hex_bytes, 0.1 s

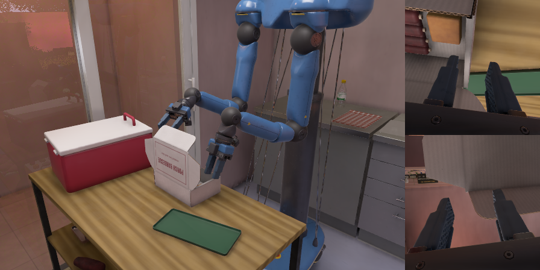R -157 437 1214, -46 38 -81, 89 10 -45, 50. L 22 567 1052, -33 92 -22, 61 3 -79, 36. Base. Camera 674, -1 36 93, 100 2 0

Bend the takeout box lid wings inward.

8687478536EC90F79A76A74E87178B8B8752921784800800800
